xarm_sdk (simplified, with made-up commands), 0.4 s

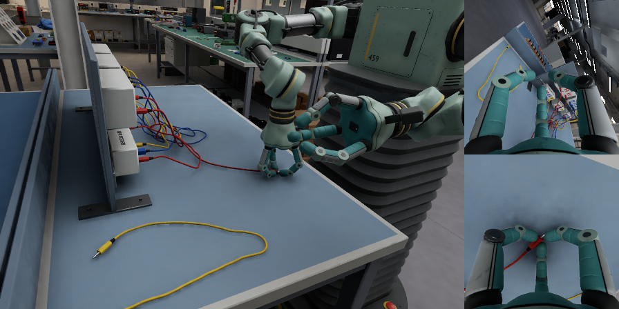R 444 38 0, -6 3 -100, 29 96 1, 14, tips 0 -15 133, 13 7 133, -13 7 133. L 570 245 214, 98 -14 -10, 10 -1 99, 26, tips 0 21 147, 18 -10 146, -18 -10 147. Base. Camera 861 564 384, -42 -79 -46, -90 43 8
right.set_servo_cartesian([444.1, 37.6, 0.3, 179.3, -4.0, 163.3])
right.set_gripper_position(82)
right.move_thumb(0.0, -15.5, 132.8)
right.move_index(12.5, 7.3, 133.1)
right.move_middle(-12.5, 7.3, 132.7)
left.set_servo_cartesian([570.4, 245.0, 214.3, 96.0, 0.3, 82.0])
left.set_gripper_position(153)
left.move_thumb(0.0, 21.3, 146.7)
left.move_index(17.9, -10.0, 146.4)
left.move_middle(-17.9, -10.4, 146.7)
base.move(0.0, 0.0, 0.0)

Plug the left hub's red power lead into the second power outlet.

right.set_servo_cartesian([443.9, 37.6, -0.3, 179.3, -4.0, 163.3])
right.set_gripper_position(0)
right.move_thumb(0.0, -10.1, 129.3)
right.move_index(4.1, 1.9, 127.4)
right.move_middle(-4.5, 2.7, 127.6)
left.set_gripper_position(156)
left.move_thumb(0.0, 21.2, 146.7)
left.move_index(17.6, -9.7, 146.1)
left.move_middle(-17.9, -10.3, 146.8)
